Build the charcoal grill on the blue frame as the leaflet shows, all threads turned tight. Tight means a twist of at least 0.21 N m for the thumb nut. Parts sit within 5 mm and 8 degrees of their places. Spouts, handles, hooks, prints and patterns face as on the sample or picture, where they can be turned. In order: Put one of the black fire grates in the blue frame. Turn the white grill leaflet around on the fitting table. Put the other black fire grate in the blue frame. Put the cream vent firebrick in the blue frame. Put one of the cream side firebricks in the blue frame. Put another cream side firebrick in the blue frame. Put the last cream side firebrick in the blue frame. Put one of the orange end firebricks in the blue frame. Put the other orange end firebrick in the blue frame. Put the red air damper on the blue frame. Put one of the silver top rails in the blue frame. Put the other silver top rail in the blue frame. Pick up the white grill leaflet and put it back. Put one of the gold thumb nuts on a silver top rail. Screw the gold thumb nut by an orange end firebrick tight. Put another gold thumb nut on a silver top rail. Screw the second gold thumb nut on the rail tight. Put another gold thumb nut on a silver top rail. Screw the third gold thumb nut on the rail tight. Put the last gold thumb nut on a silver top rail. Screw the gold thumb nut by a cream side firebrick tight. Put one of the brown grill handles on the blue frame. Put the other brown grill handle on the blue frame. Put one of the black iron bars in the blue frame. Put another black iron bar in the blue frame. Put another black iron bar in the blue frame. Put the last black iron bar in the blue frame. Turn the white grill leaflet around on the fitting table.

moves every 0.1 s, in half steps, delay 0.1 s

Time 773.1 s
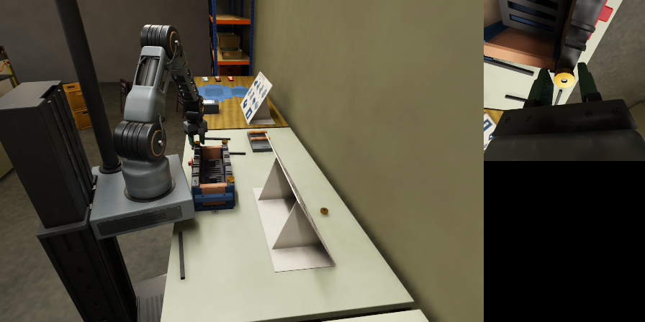C530 R456642520501600500416501445040e443526467

R510448502
R520438503
R535438504498498499500
R551446506
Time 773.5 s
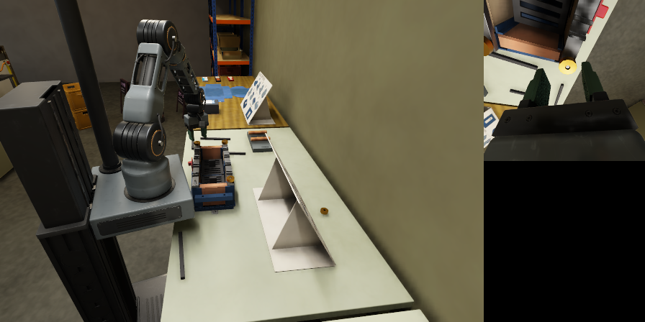C530 R457634520501600500416501445051e443522461

R570458506497500497500
R584468503497500497500
R596478499
R605486493496498499500
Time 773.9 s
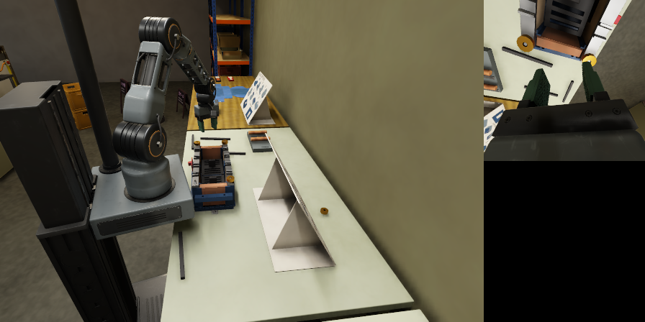C530 R472623521503600498417501445052e447521458

R608494488497498497500
R609498482497498497500
R609502475497498497500
R606506470495500496500
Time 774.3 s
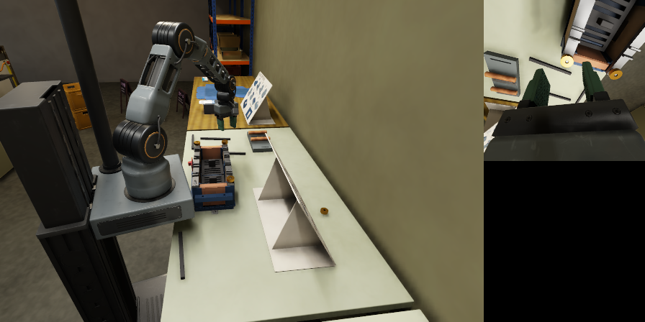C530 R494621519504600496417501444052e456524459

R606508466
R603508461497498497500
R601508456497498497500
R598510452497498497500
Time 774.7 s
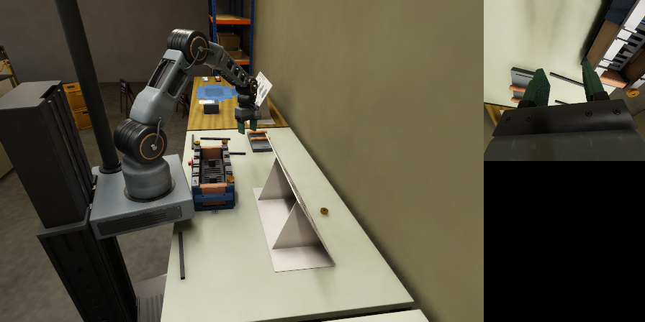C530 R517622511505600493418500443052e467529458

R596510447497498497500
R594510440497500497500
R591510437497500497500
R588510434497498497500
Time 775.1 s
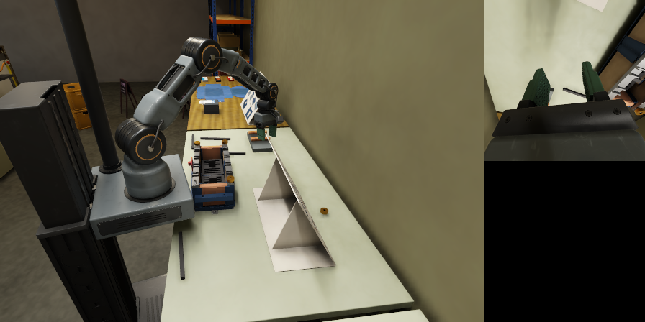C530 R538624500507599491418500442052e477534456

R583512430497498497500
R580514425497500497500
R577516423497500497500
R575518421497498497500
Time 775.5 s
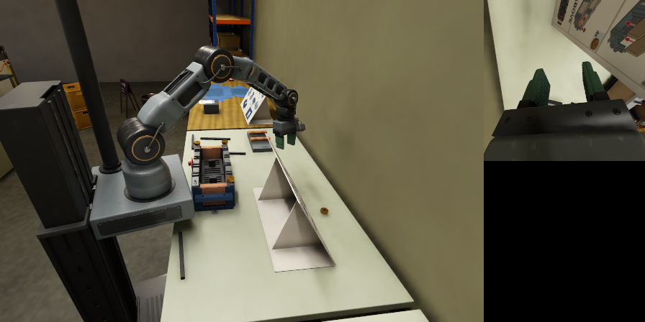C530 R556627485508599489419500442052e486540451

R570522419497498497500
R567528416
R563534414496500499500
R558538415496500499500
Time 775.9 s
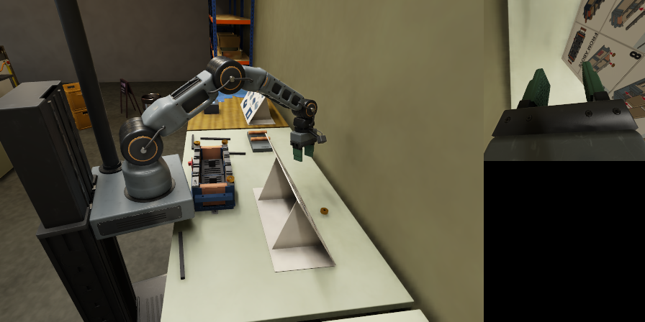C530 R571632467510599487419500441052e494546444

R551544418497498497500
R546550421
R539560427497500497500
R531568437
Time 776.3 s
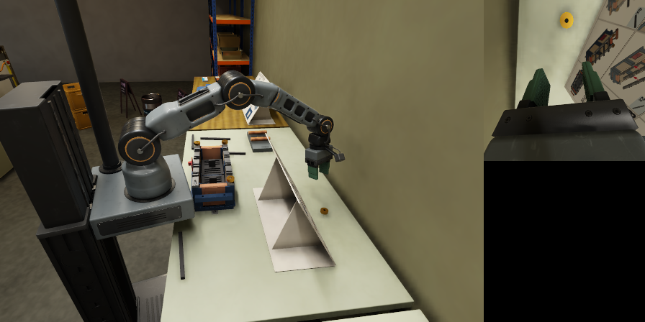C530 R582641449511598485420500440052e502556437

R521570452
R514568467
R509558482
R505544491
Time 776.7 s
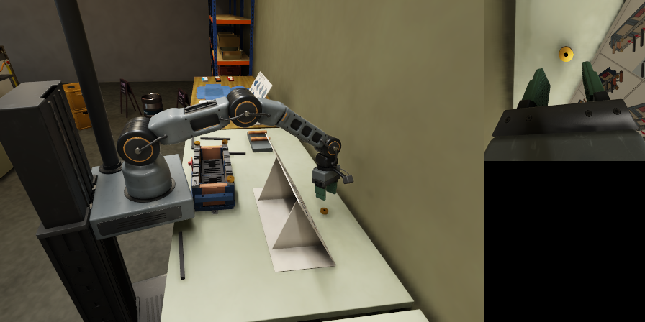C530 R587656438511598484420500440052e507567432

R501530496
R499522497
R501510498
hold
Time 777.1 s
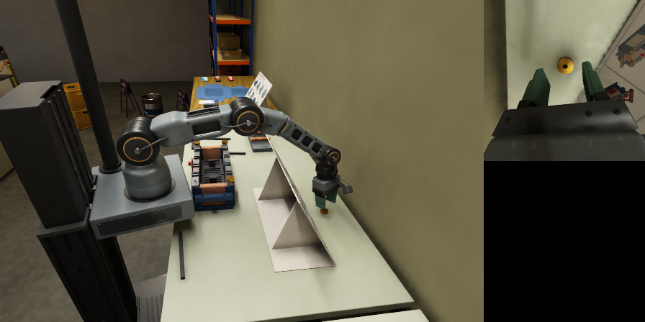C530 R587664437512598484420500440052e508573432

R500500500
hold
R500502500
R500512500498498499500
R500522500
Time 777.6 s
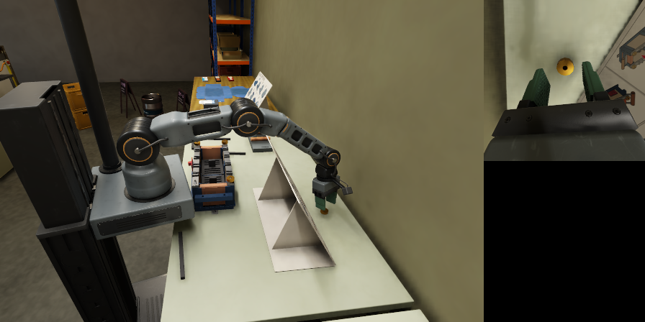C530 R588664437512598484420500440052e508573432

R500530500
R500534500
R498530499
R500520500
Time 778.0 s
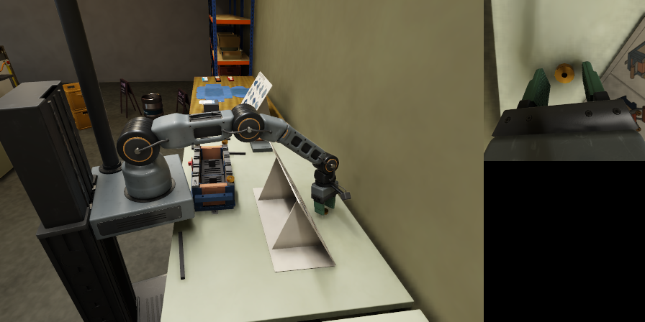C530 R587671437512598483420499440052e509578432

R500510500
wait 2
R500500500500500500460
R500500500500500500460
R500500500500500500460
hold
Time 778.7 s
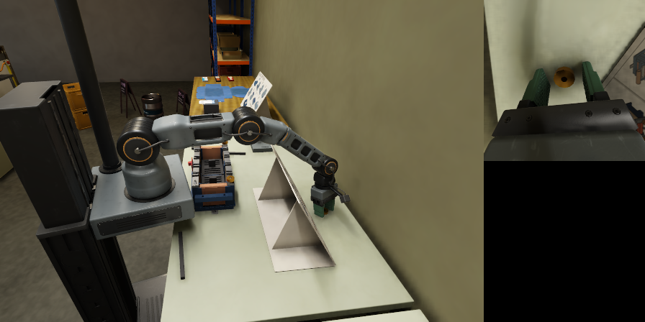C530 R587673437512598483420500440052e509580432

R500498500500500500460
R500500500500500500460
R500500500500500500467
hold
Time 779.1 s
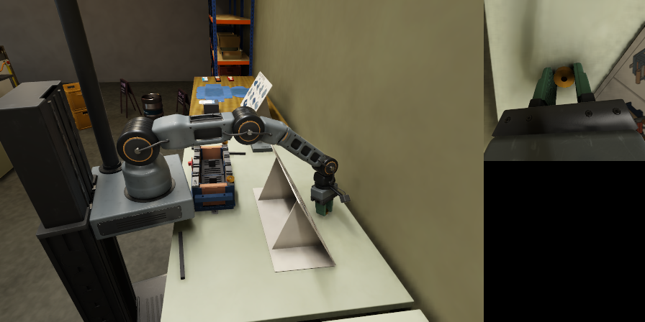C530 R587673437512598483420500440029e509580432

hold
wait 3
R500486500
R499466497
R499440497
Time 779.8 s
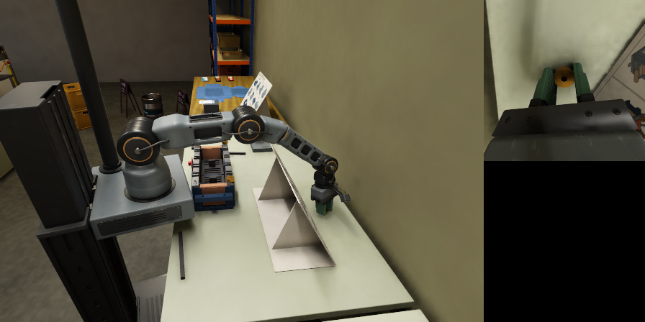C530 R587671437512598483420500440029e509579432

R495420496499498502500
R492404493499496502500
R486396486499494502500
R479392482501492503500
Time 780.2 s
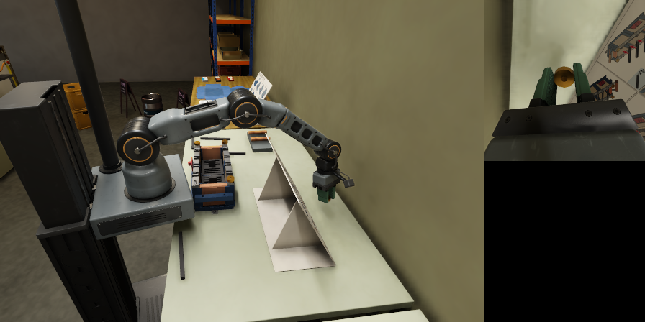C530 R586653436512598483422499438029e507566431

R474394478501490503500
R468400471501486503500
R462404465501484503500
R455412460501480503500
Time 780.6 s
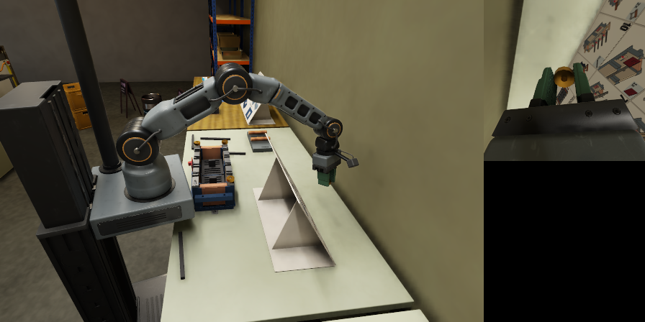C530 R580631430512598485427499431029e499547428

R448420456501478504500
R445430452501478504500
R442438449501476503500
R439446446501474503500
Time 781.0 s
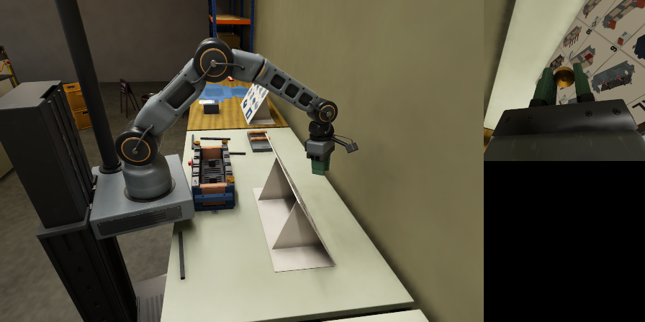C530 R569615421513598488439498421029e487531422

R434450442501472503500
R427456437501468504500
R422460434501466504500
R421466431501466503500
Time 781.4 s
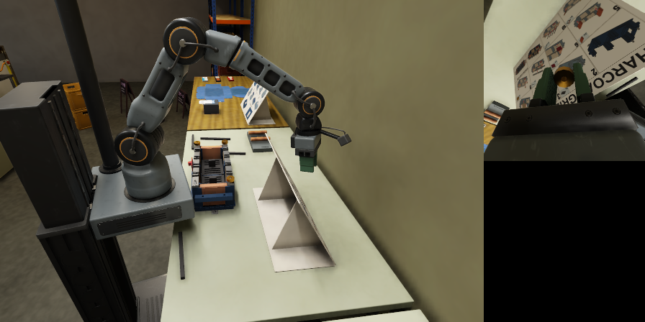C530 R555604408513599492458498409029e473520417

R420472428501466503500
R420480428501466503500
R419486430502464501500
R417492430502464501500
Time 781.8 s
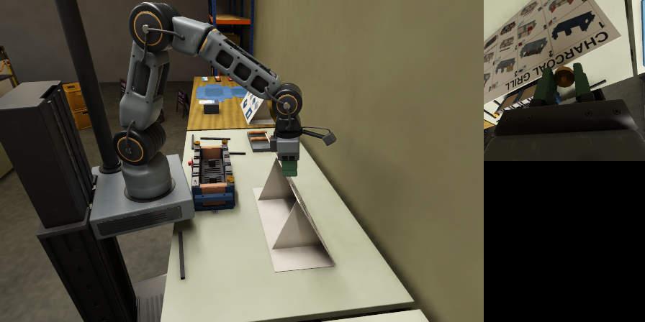C530 R538599394513599496482499402029e457513413

R419500430502466501500
R423510432502468501500
R428520436500468500500
R438530443500472500500
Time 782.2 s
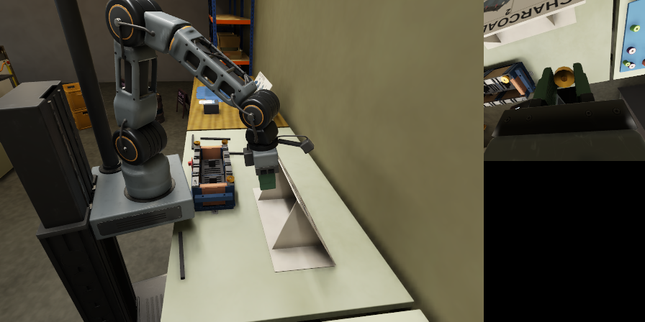C530 R521599379514599502507501400029e446510412

R447540453500478500500
R455548460500480500500
R460556464500482500500
R466566471500486500500
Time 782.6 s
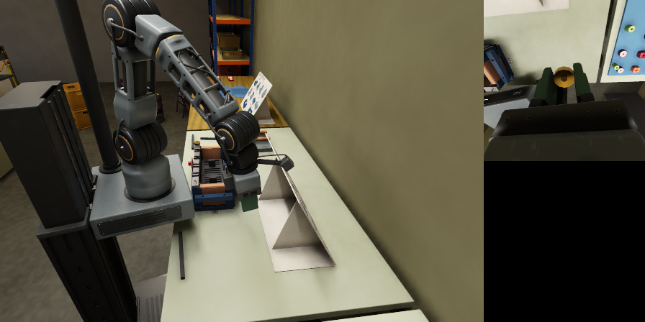C530 R509608370514599505524501403029e445510409

R475576476500490500500
R483582483498492499500
R487580489
R491564495500498500500
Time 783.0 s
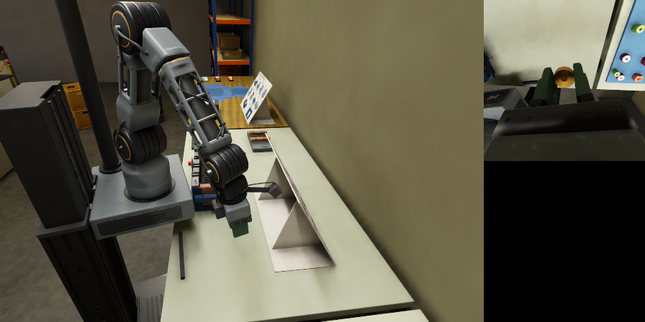C530 R504625365513599506531501405029e452513402

R496542499
R498520499
R500506500
hold
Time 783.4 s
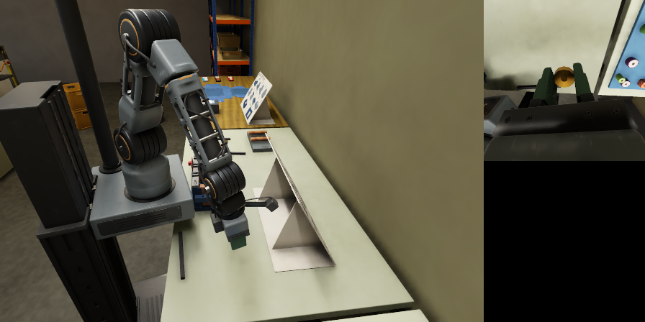C530 R503633365513599506532502405029e457516396

hold
B498500503
B491500511
B480500523
B469499536
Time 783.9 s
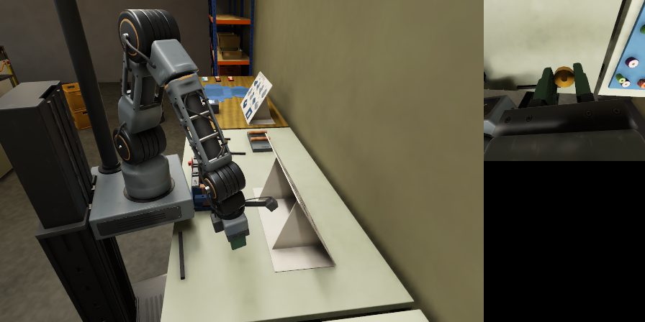C530 R503633365513599506533502405029e456516396

B459498548
R499500502 B451497557
B444497564
B439496569
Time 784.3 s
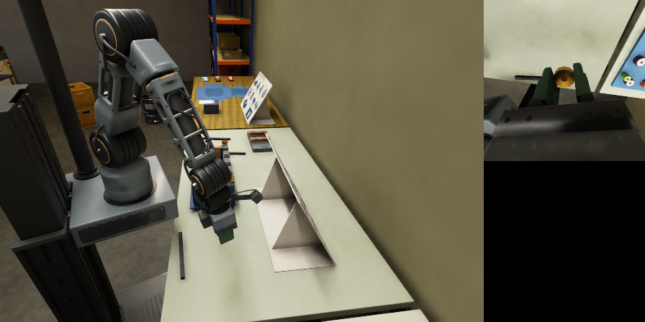C530 R493633371512599508545502411029e443516395

R500498500500498500500 B434495575
B432495578
B431495577
B433495576
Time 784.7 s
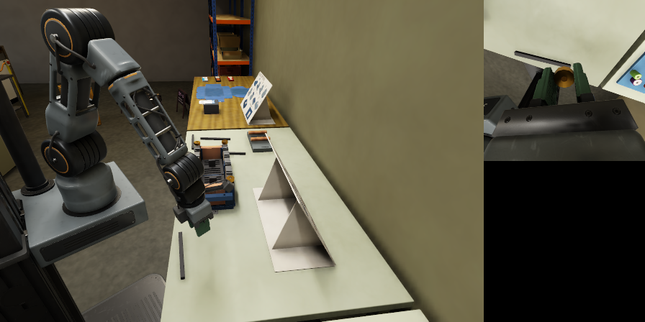C530 R476633376510599511564502423029e422516389

B435495573
B440496568
R502500499 B446497560
B453497552
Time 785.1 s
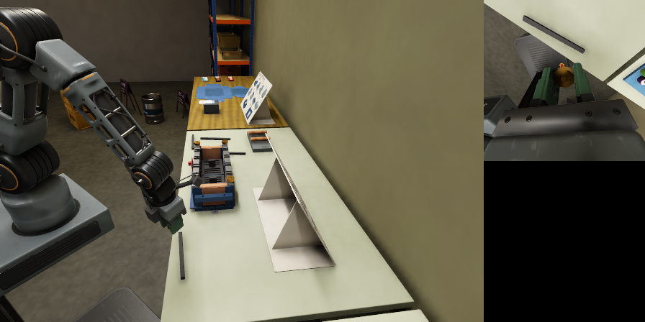C530 R458633377508599513579502439029e402516378

B462498543
B472498531
B482499519
R502502499 B493499508
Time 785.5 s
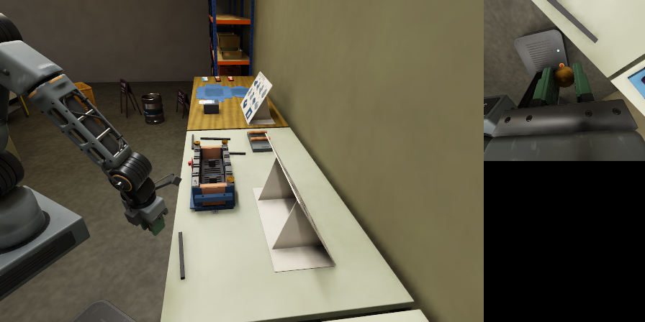C530 R447633376506599514587502450029e391516369

R501500497500502500500 B505499508
B516499519
R500500504500500500500 B526500537
R500500504 B536501553
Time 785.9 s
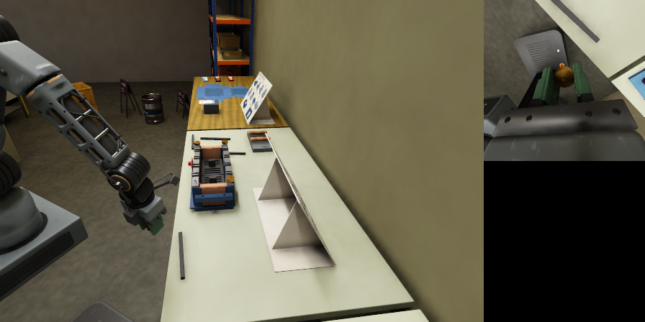C530 R447633378506599514587502451029e392516371

B545502564
B552503570
R499500503 B558504577
R499500503 B561505580
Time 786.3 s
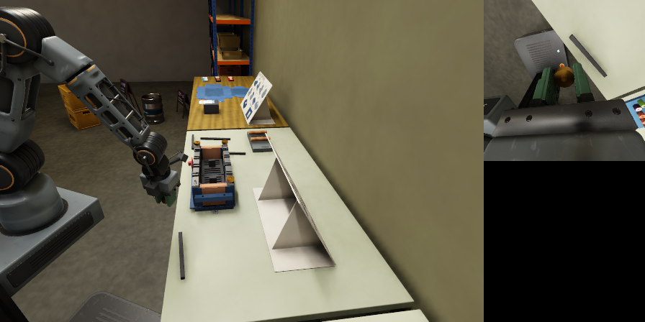C530 R449633410503599515594502466029e396516393

B563505582
B563506580
B561505577
B557505570
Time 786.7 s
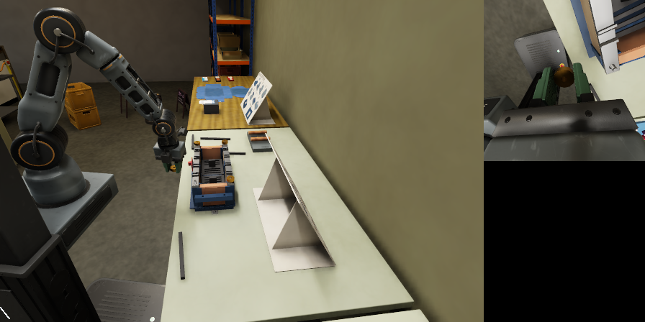C530 R444633456500599515599502489029e396516427

B550504561
B543504552
B534503540
B524502526
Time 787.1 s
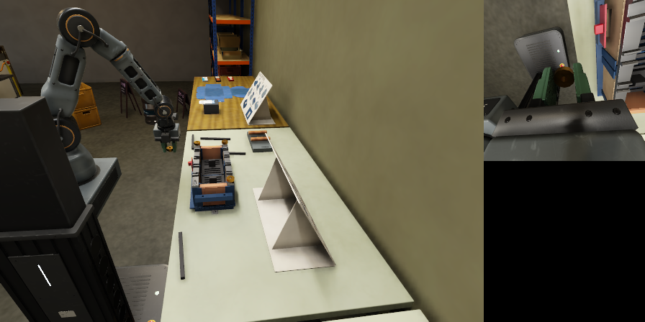C530 R431633492497599515600502508029e390516455

R503498496 B513502511
R503498494
hold
hold
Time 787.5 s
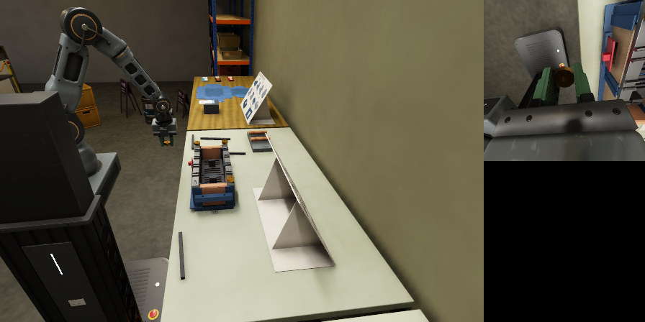C530 R427633502496599514599502513029e387516463

hold
hold
hold
B500500499
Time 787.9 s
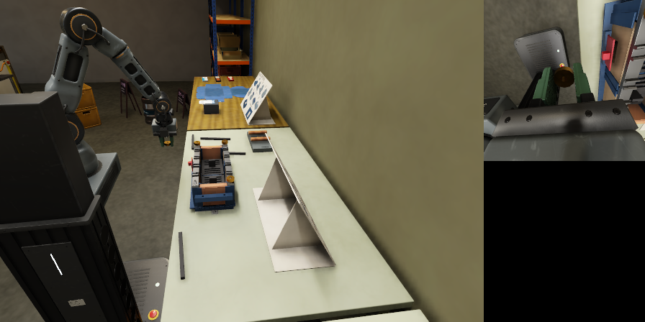C530 R427633501496599515599502513029e387516462

B502500495
B505500488
B508500478
B512500468
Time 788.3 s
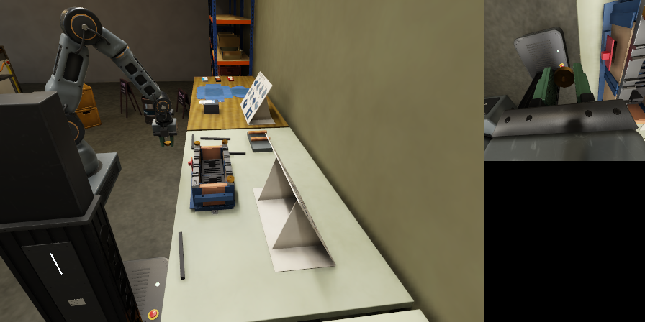C530 R427633502497599515599502512029e387516463

B515499459
R502500500 B518499451
B521499443
B524498437
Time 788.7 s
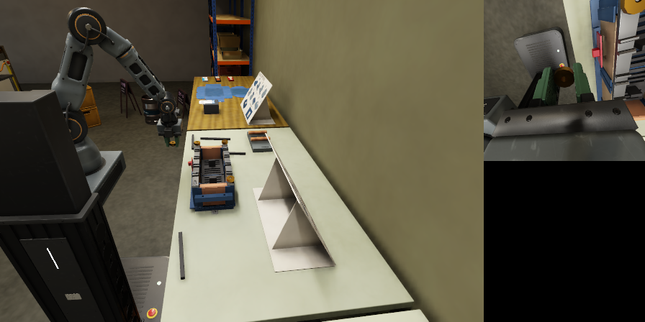C530 R434633501498599515600502502029e390516466

R500500500 B527498428
B529497423
B531497419
B532497416
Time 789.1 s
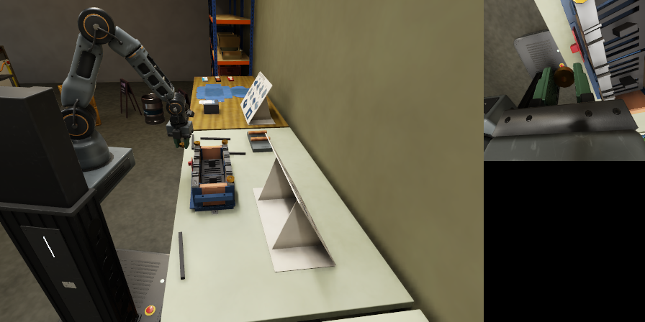C530 R446633497501599515599502483029e396516471

B533496415
B534496413
B535496413
B535496414
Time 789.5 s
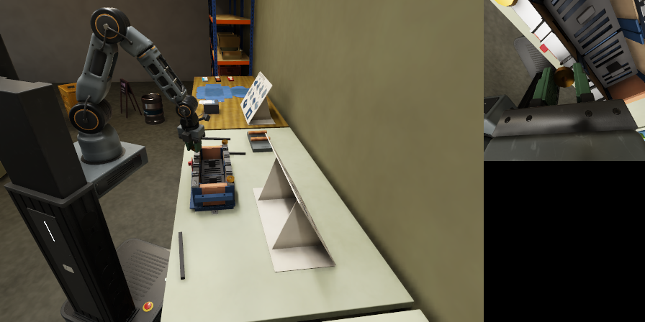C530 R458633490504599514593502463029e405516476

B534496415
B533496418
B533496422
B532497426
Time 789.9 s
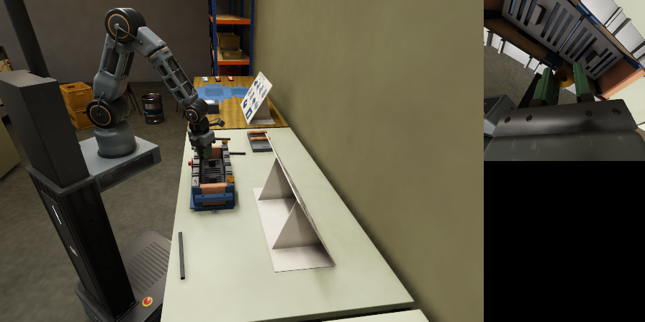C530 R471633477508599513578502438029e416516478

B529497431
B527497435
B525497440
B523498448
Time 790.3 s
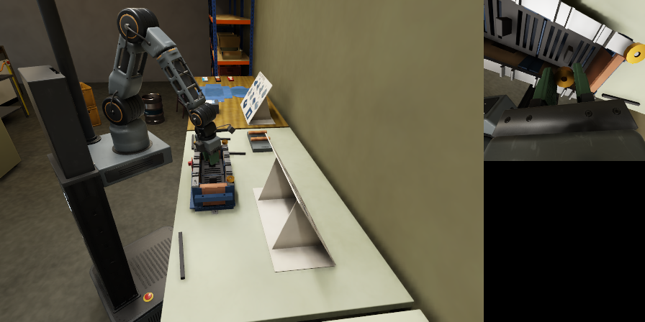C530 R479633465511599511563502422029e425516478

B519498455
B516498460
B513498466
B510498474
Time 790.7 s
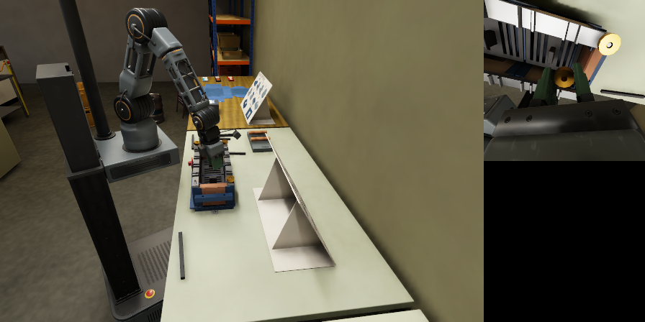C530 R483633456512599509551502414029e431516478

R501500503 B507498483
B503498491
hold
hold
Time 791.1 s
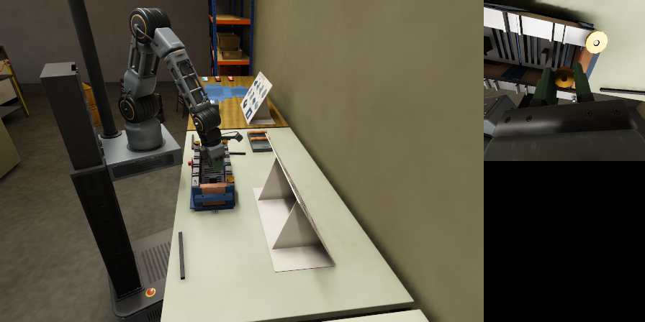C530 R484633453512599508547502412029e434516477

hold
hold
B500500500 E496500
E477500
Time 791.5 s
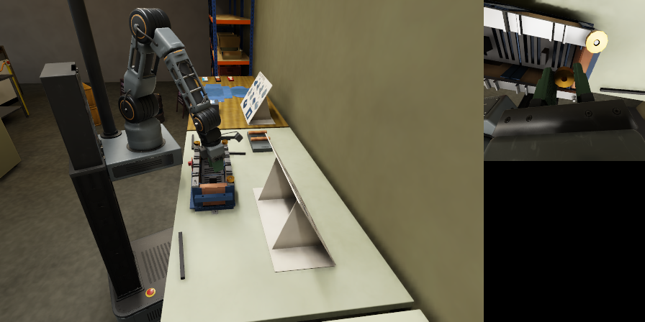C530 R484633453512599508547502412029e434516477

E446500
E411500
E385500
E373500
